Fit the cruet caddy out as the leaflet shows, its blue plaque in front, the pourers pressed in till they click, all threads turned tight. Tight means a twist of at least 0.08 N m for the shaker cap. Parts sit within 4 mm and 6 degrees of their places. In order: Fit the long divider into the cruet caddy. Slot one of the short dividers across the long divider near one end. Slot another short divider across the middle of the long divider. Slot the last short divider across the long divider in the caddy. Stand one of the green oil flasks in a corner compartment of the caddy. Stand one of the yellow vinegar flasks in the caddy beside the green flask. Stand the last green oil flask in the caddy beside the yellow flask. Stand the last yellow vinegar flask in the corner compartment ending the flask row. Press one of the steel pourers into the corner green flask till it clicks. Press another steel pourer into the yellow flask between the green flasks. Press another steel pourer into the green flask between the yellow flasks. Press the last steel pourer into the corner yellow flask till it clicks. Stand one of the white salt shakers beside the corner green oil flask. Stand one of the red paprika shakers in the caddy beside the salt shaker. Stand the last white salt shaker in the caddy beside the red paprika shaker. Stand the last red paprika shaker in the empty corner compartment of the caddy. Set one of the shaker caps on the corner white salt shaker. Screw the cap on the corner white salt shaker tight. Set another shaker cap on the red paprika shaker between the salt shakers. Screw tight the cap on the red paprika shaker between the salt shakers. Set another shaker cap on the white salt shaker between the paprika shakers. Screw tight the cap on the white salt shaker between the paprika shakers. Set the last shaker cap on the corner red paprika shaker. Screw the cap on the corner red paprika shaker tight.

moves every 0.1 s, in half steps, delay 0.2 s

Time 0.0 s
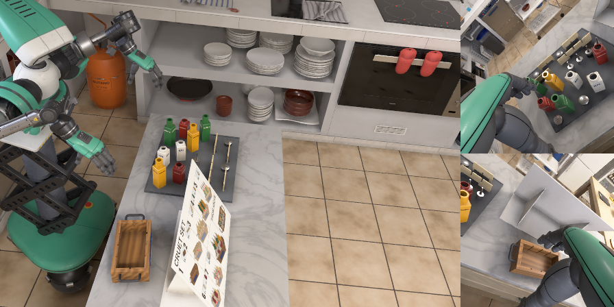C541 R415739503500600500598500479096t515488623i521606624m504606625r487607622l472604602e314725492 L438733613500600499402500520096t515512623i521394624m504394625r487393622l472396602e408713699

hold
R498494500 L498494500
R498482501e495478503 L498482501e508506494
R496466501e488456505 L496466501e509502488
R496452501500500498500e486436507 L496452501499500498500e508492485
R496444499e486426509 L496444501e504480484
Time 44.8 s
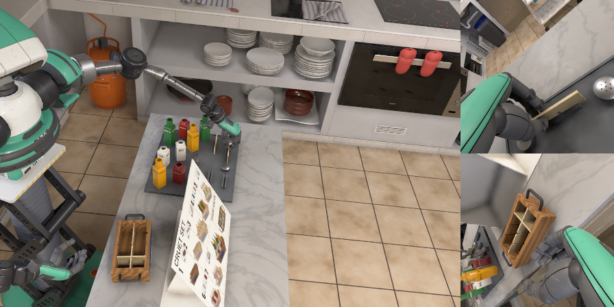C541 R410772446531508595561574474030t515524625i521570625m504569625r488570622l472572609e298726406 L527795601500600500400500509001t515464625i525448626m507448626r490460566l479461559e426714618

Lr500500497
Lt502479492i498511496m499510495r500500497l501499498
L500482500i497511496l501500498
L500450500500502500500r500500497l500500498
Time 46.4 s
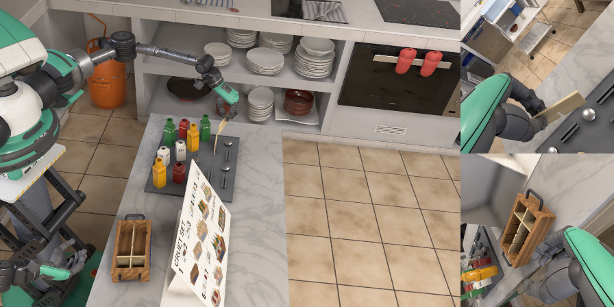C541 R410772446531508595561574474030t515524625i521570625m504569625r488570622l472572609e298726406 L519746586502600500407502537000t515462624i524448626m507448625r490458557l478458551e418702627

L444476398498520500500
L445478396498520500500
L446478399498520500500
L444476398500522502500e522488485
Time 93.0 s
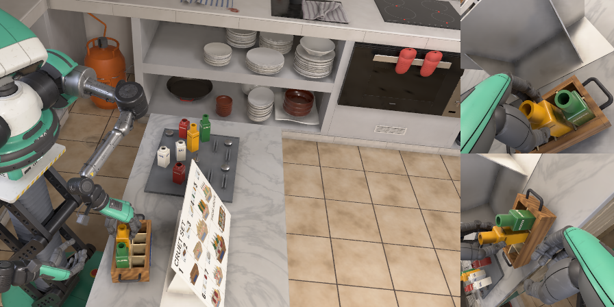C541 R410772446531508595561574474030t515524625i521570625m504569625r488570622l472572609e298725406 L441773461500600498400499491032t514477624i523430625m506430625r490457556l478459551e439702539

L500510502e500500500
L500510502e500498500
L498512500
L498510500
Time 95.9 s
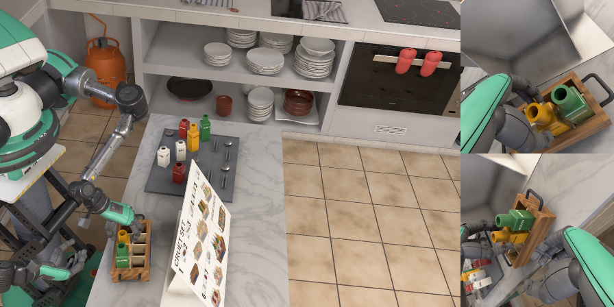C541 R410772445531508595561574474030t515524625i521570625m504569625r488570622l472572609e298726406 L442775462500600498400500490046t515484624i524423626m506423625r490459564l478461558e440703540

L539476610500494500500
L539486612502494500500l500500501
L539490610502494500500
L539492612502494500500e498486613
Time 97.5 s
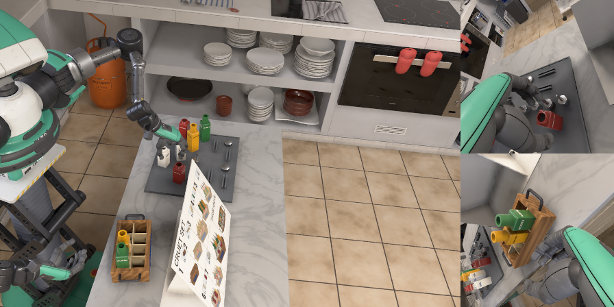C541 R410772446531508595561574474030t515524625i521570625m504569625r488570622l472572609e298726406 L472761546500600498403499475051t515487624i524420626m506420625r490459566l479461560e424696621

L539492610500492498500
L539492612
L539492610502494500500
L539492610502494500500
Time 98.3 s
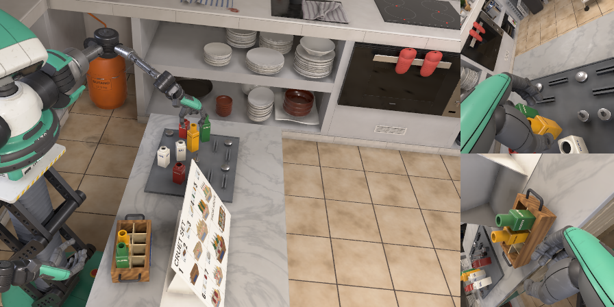C541 R410772446531508595561574474030t515524625i521570625m504569625r488570622l472572609e298726406 L488758590500600499406500467051t515487624i524420626m506420625r490459566l479461560e399706638

L537508610502494500500
L533524594502494500500
L525546568
L514548536500496498500
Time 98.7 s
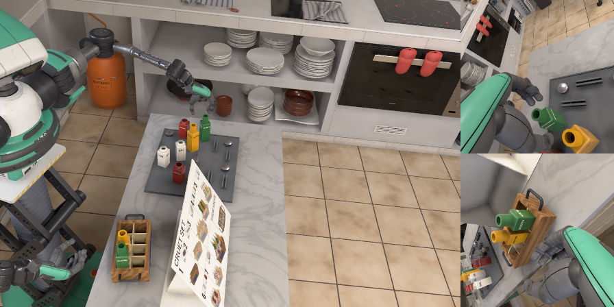C541 R410772446531508595561574474030t515524625i521570625m504569625r488570622l472572609e298726406 L496758612500600500407499463051t515487624i524420626m506420625r490459566l479461560e395707639

L505530514
hold
hold
hold
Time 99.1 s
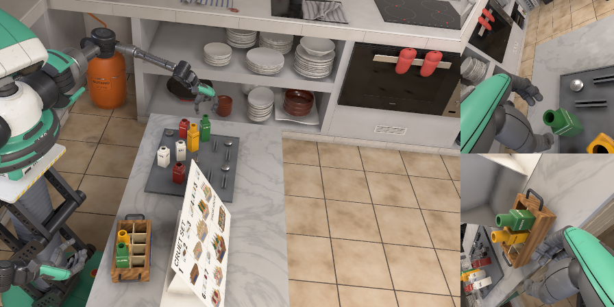C541 R410772446531508595561574474030t515524625i521570625m504569625r488570622l472572609e298726406 L499766622500600500408500460051t515487624i524420626m506420625r490459566l479461560e396707639

L500516498500502500500
L501536496500504500500
L500554498
L500560500
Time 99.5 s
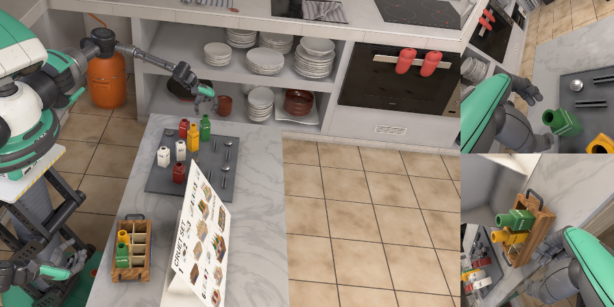C541 R410772446531508595561574474030t515524625i521570625m504569625r488570622l472572609e298726406 L499767622500600500408500461051t515487624i524420626m506420625r490459566l479461560e396707639

L500556500
L499544498
L498524500
hold
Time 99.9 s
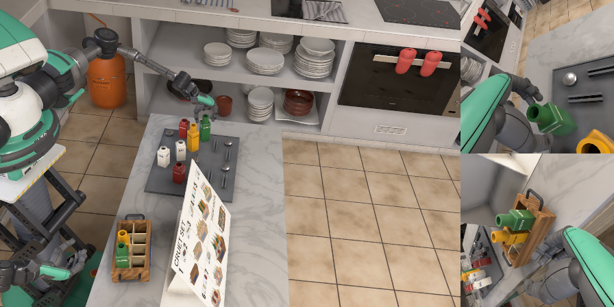C541 R410772446531508595561574474030t515524625i521570625m504569625r488570622l472572609e298726406 L499778621500600500408500462051t515487624i524420626m506420625r490459566l479461560e398706638

hold
L500498500t500497500i500503500m500503500
Lt500495500i500505500m500505500
Lt500495500i500505500m500505500
Lt500495500i500506500m500505500
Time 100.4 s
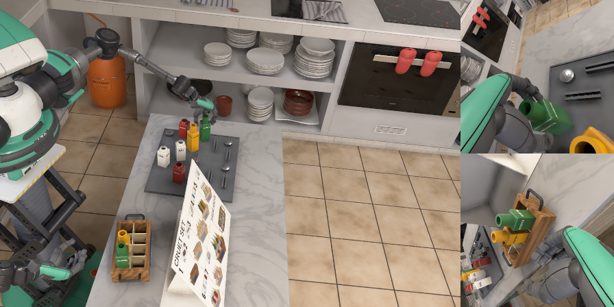C541 R410772446531508595561574474030t515524625i521570625m504569625r488570622l472572609e298726406 L499781621500600500408500462051t515486624i524421626m506420625r490459566l479461560e399707638

Lt500496500i500506500m500505500
Lt500496500i500506500m500505500
Lt500496500m500505500
Lt500500499i500501500m500505500
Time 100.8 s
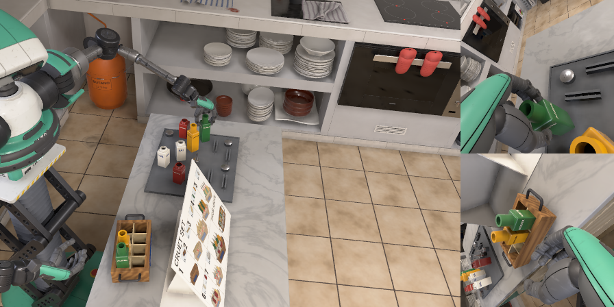C541 R410772446531508595561574474030t515524625i521570625m504569625r488570622l472572609e298726406 L499781621500600500408500462038t515480625i524428626m506427625r490459566l479461560e399707638

Lt500494499i499505499m500502499
Lt501484496i499510497m500506497r500500497l500500498
Lt502474493i498513496m500510496
Lt503473493i498514496m499511496l501500497
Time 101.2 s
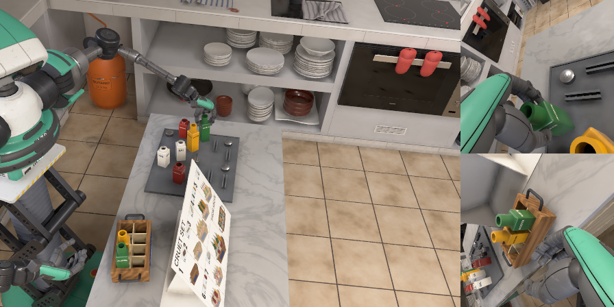C541 R410772446531508595561574474030t515524625i521570625m504569625r488570622l472572609e298726406 L499781621500600500408500462035t515481624i524430626m506430626r490459566l479461560e399706638

Lm499511496r500500497
Ll501499497
Lr500500497
Lr500500497l500500498
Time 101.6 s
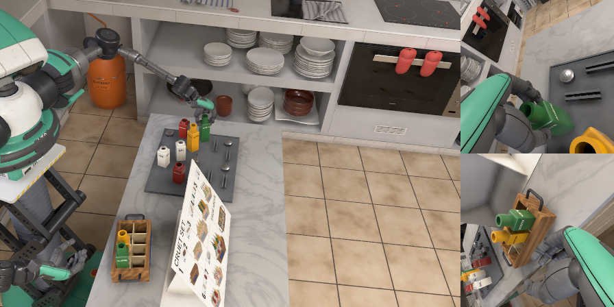C541 R410772446531508595561574474030t515524625i521570625m504569625r488570622l472572609e298726406 L499781621500600500408500462032t515478624i523431625m506431625r490459563l479461557e399707638

Ll500500498
Lr499500497l500500498
L500478500
L500440498500502500500r500499498l500499498
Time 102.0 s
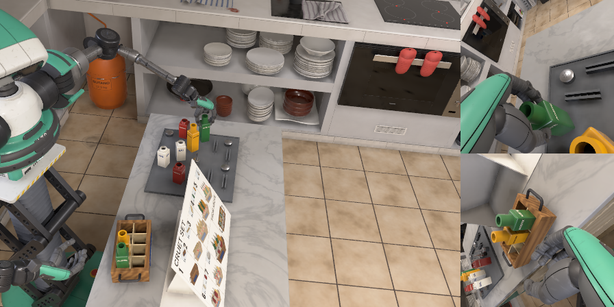C541 R410772446531508595561574474030t515524625i521570625m504569625r488570622l472572609e298726406 L499781621500600500408500462032t515478624i523431625m506431625r491459559l479460554e399707638

L499404494500504500500
L495384488500506500500
L491380479500506500500r499499499l500499499
L487382468500506500500
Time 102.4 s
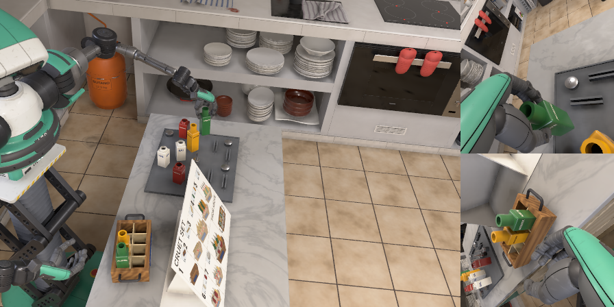C541 R410772446531508595561574474030t515524625i521570625m504569625r488570622l472572609e298726406 L499769621500600500407500463032t515478624i523431625m506431625r490459557l479459551e396706639

L483392451
L474406430500506502500
L466430412500506502500
L459458396500506502500
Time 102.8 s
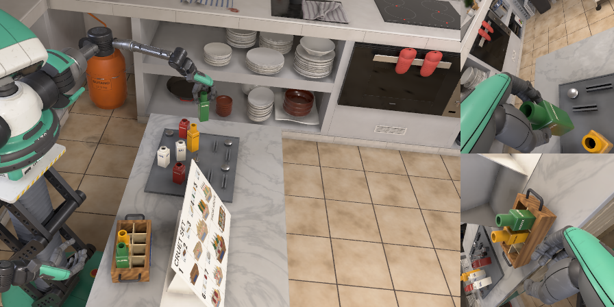C541 R410772446531508595561574474030t515524625i521570625m504569625r488570622l472572609e298726406 L496746613501600500406501466032t515478624i523431625m506431625r490458556l478458551e394705639

L457482389500506500500
L456498384500506500500
L455508386500506502500
L456510384500506502500
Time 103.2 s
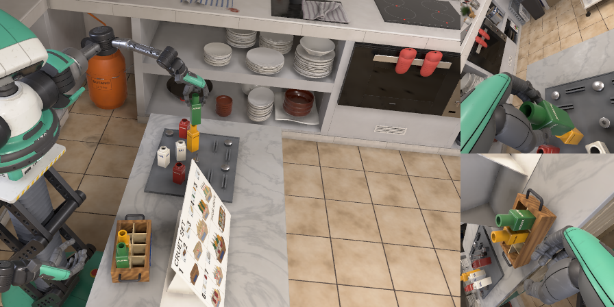C541 R410772446531508595561574474030t515524625i521570625m504569625r488570622l472572609e298726406 L488739593501600500404501471032t515478624i523431625m506431625r490458556l478458551e397704639

L457508387500506500500
Re498500500 L455510386500506500500e558482471
L455510386
L457506387500504500500
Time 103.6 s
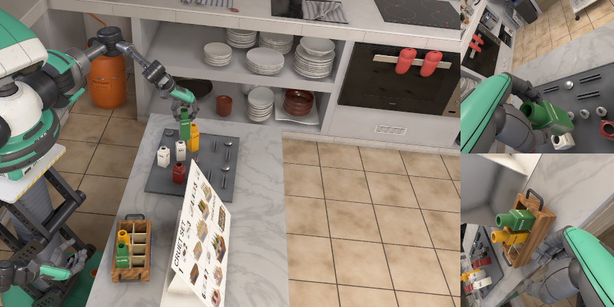C541 R410772446531508595561574474030t515524625i521570625m504569625r488570622l472572609e298726406 L479741571501600500403501474032t515478624i523431625m506431625r490458556l478458551e405702635

L455510386500506502500t502474492i499514496r500499499
L455510386500508502500e576472434
L455510386e575468426
L455508386500506500500
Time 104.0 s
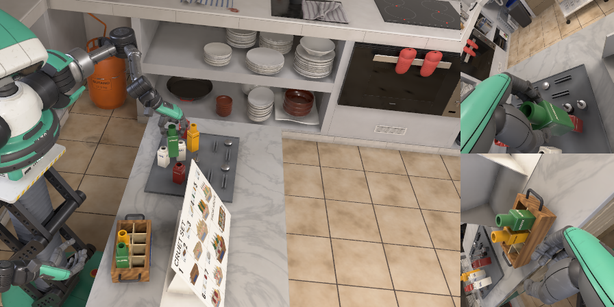C541 R410772446531508595561574474030t515524625i521570625m504569625r488570622l472572609e298726406 L470743548501600500403501477032t515478624i524431625m506431625r490457556l478458551e419698626

L455508386498506500500
L455506386498506500500
L457508387498506500500
L455510386500506502500e547490382
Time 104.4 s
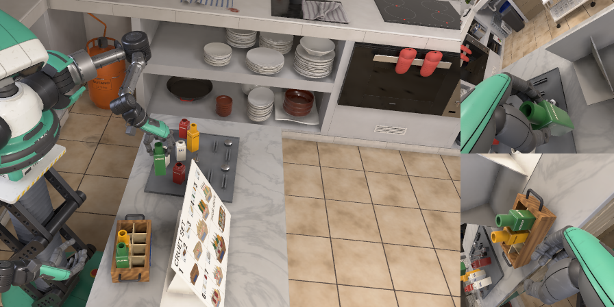C541 R410772446531508595561574474030t515524625i521570625m504569625r488570622l472572609e297726406 L461745525501600500402501481032t514478624i524431625m506431625r490457556l478458551e433692609

L455510388500506502500e535486381
L455508386500506500500
L455514388500506500500
L457518389498506500500
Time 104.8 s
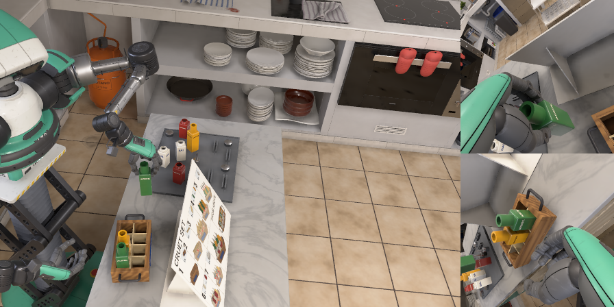C541 R410772446531508595561574474030t515524625i521570625m504569625r488570622l472572609e298726406 L452747503500600500401500485032t514478624i524431625m506431625r490457556l478458551e443690585

L459532396498506500500e498516388
L463552405498506500500e491522399
L470566429
L483566461498504500500
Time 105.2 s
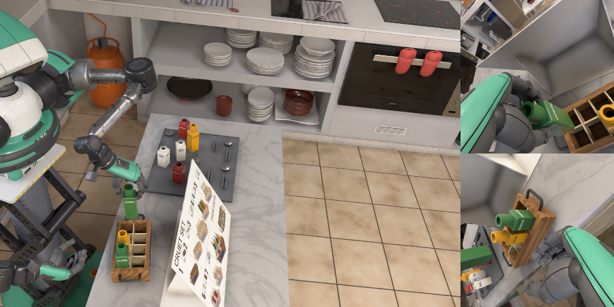C541 R410772446531508595561574474030t515524625i521570625m504569625r488570622l472572609e298726406 L443753481500600501401500489032t514478624i524431625m506431625r490457555l478458551e445692561

L495552486
L502526500
hold
hold
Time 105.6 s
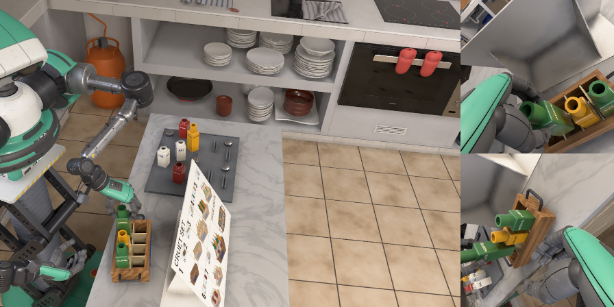C541 R410772445531508595561574474030t515524625i521570625m504569625r488570622l472572609e298726406 L440765473500600500400500491032t514478624i524431625m506431625r490457555l478458551e443698549

hold
L500500500
L500502500500500502500
L502506499497498503500
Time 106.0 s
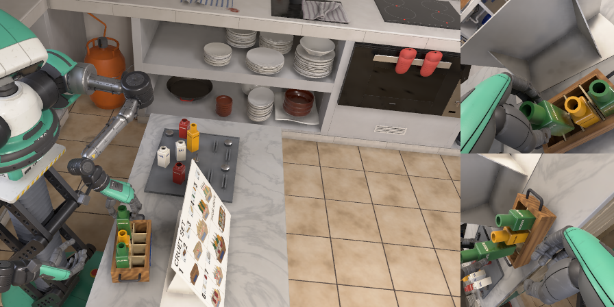C541 R410772446531508595561574474030t515524625i521570625m504569625r488570622l472572609e298726406 L440765473500600500400500491032t514478624i524431625m506431625r490457555l478458551e443699550

L503508497497498503500
L501510496497498503500
L499510498
L500510500
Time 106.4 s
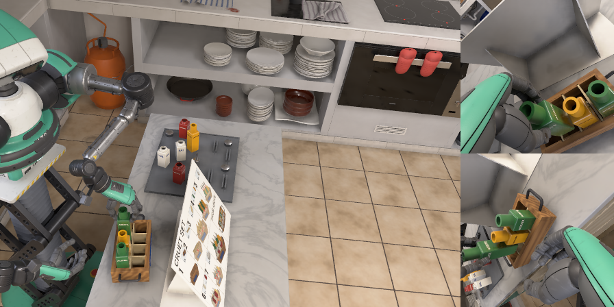C541 R410772446531508595561574474030t515524625i521570625m504569625r488570622l472572609e298726406 L441766473498600499401498490032t514478624i524431625m506431625r490457555l478458551e443700550

L500510502
L500510502
L500510500
L500510500
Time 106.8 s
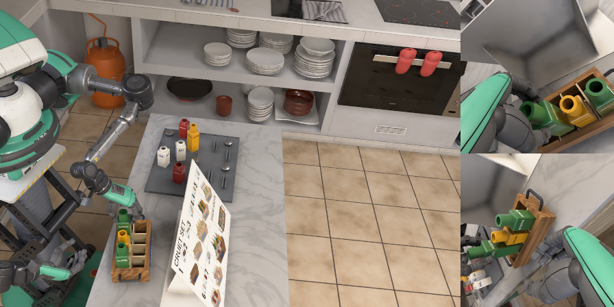C541 R410772446531508595561574474030t515524625i521570625m504569625r488570622l472572609e298726406 L441769473497600498401497490032t514478624i524431625m506431625r490457555l478458551e443701550

L500510500
L500510500
L500512500
L498512500
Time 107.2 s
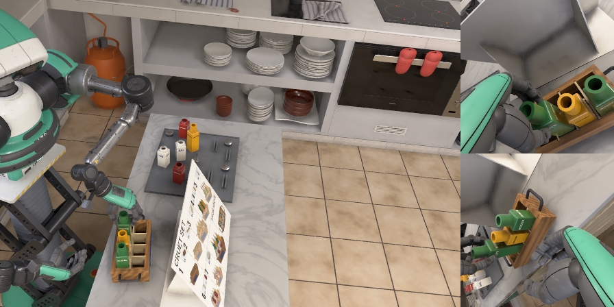C541 R410772446531508595561574474030t515524625i521570625m504569625r488570622l472572609e298726406 L441771473498600498401497490032t514478624i524431625m506431625r490457555l478458551e443702550

L498512500
L500510500e499498496
L500510502
L500508502t504474493
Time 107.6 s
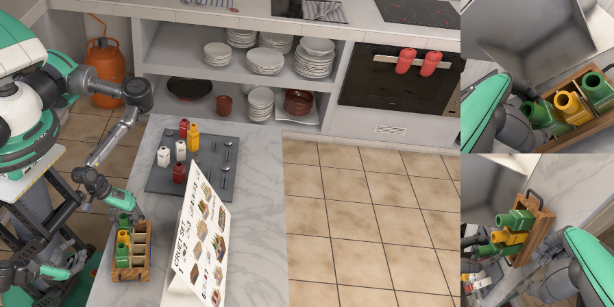C541 R410772446531508595561574474030t515524625i521570625m504569625r488570622l472572609e298726406 L440774472497600498401497490032t514478624i524431625m506431625r490457555l478458551e443704549

L500510502
L500512500
L500512500
L500510500
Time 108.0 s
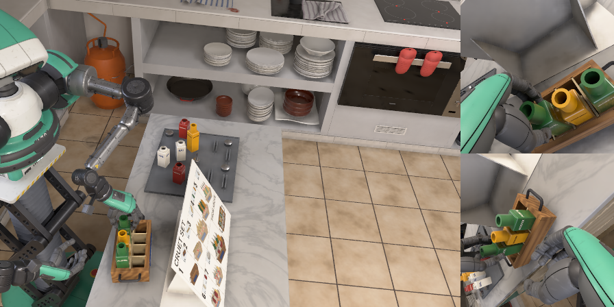C541 R410772446531508595561574474030t515524625i521570625m504569625r488570622l472572609e298726406 L441776473498600498401497490032t515478624i524431625m506431625r490457555l478458551e443704549

L500510500
L500510500
L500510500
L500510500
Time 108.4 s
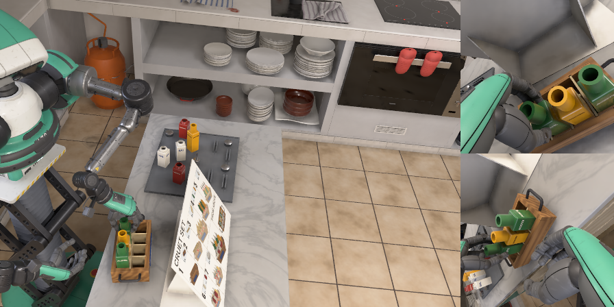C541 R410772446531508595561574474030t515524625i521570625m504569625r488570622l472572609e298726406 L441778473498600498401497490032t515478624i524431625m506431625r490457555l478458551e443705548

hold
hold
L500500502
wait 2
Lt501487497i499507498m500506498
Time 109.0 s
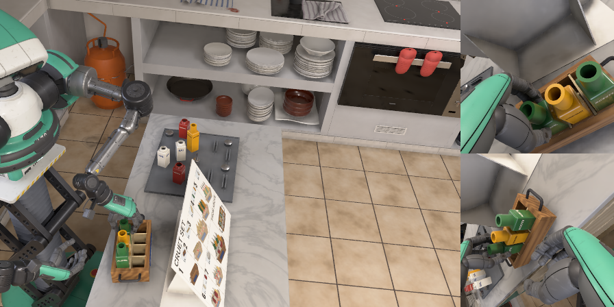C541 R410772446531508595561574474030t515524625i521570625m504569625r488570622l472572609e298726406 L441780473498600498401497490032t515478624i524431625m506431625r490457555l478458551e443706548

L500498500t499500500i500501500m500501500
Lt500501500i500499500m500499500
L500496500t500501500i500498500m500498500
Lt500501500i500498500m500498500
L500496500t500502500i500497500m500497500
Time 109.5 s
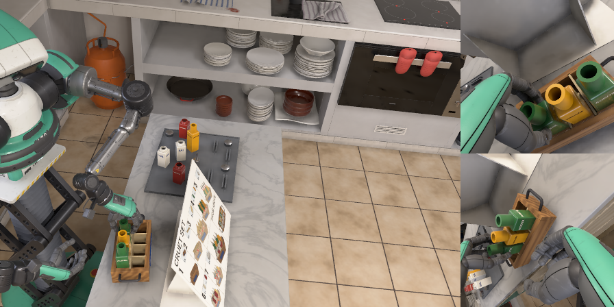C541 R410772446531508595561574474030t515524625i521570625m504569625r488570622l472572609e298726406 L441780473498600498401497490036t515481624i524430626m506430625r490457555l478458551e443706548

Lt500505500i500494500m500494500r500501504l500501503
Lt500503500m500495500
Lr500502507l501502506
Lr500501503l500501503
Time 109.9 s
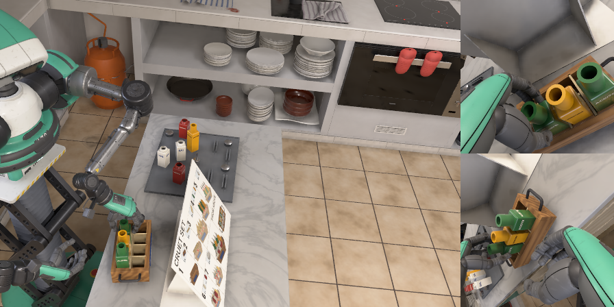C541 R410772446531508595561574474030t515524625i521570625m504569625r488570622l472572609e298726406 L441779473498600498401497490044t515484624i524424626m506425625r490458558l478459552e443706548

Lt500499500r500500502l500500503
L501480506500498500500r500500502l500500502
L505446515500496500500
L515428541500492500500t500503500i500497500m500497500r500500502e510458544
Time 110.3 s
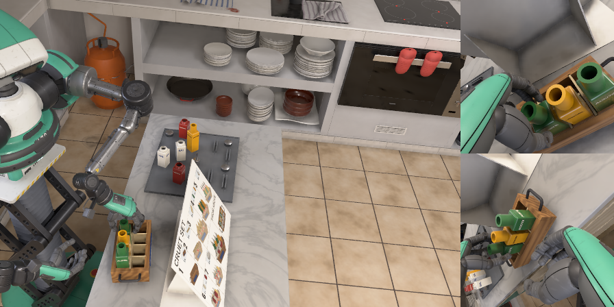C541 R410772446531508595561574474030t515524625i521570625m504569625r488570622l472572609e298726406 L441779473498600498401497490046t515484624i524423626m506423625r490459562l478460557e443706548

L527438574502490500500r500500502l501500501e513458573
L535460601502488500500e512468595
L538476614502486500500e507480609
L540484617500484498500l500501501e499486609
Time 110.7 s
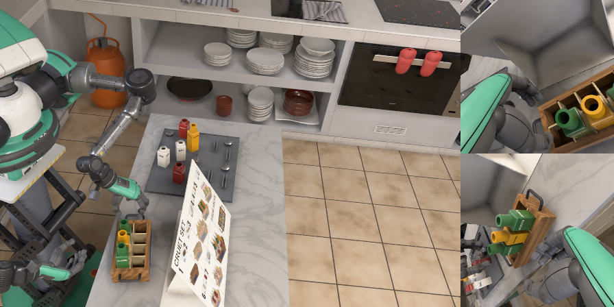C541 R410772445531508595561574474030t515524625i521570625m504569625r488570622l472572609e298726406 L444767483498600498401498484051t515486624i524420626m506420625r490459565l478460558e445700556

L540488615502484499500e492492611
L540492615502486500500e482494611
L540490615502486500500r500500501e472494617
L540488615502486500500e463494610
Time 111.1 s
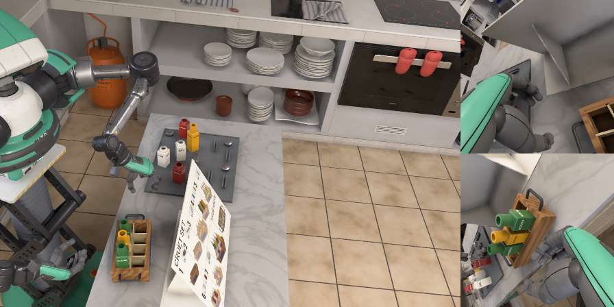C541 R410772446531508595561574474030t515524625i521570625m504569625r488570622l472572609e298726406 L452764506499600498403498474052t515487624i524420626m506420625r490459565l478461559e445697578

L540490615502486500500e456498607
L540492615502486500500
L540490615502486499500
L540490615502486499500
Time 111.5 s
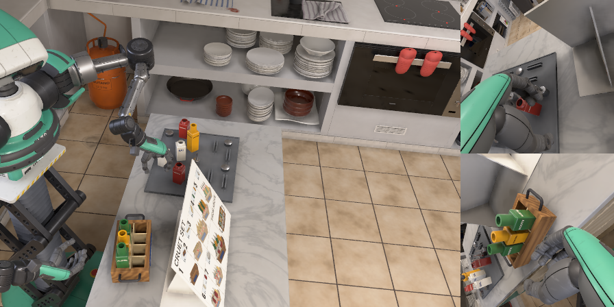C541 R410772446531508595561574474030t515524625i521570625m504569625r488570622l472572609e298726406 L461762528498600498406498465052t515487624i524420626m506420625r490459566l478461560e438696601

L538490614502486499500
L538490614500484500500
L540490615502484500500
L541490613502486499500
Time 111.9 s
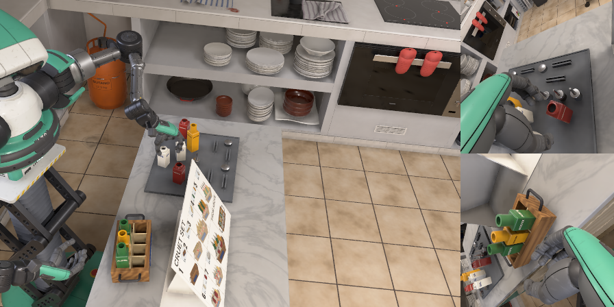C541 R410772446531508595561574474030t515524625i521570625m504569625r488570622l472572609e298726406 L469760551499600499410499456052t515487624i524420626m506420625r490459566l478461560e425699621

L541490613502486499500
L540492615500486498500
L540492615500486500500
L538498614502486499500
